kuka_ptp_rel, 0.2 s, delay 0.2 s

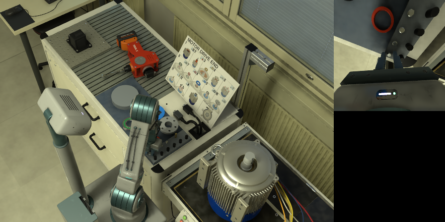R joints -29 28 9 136 -14 17 22, 334 211 38, 0 0 -100, 48 -88 0, 21. Torso joints 597. Base. Camera -273 -620 1798, 38 45 -81, 78 -63 2

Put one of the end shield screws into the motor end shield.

GRIP(0.0)
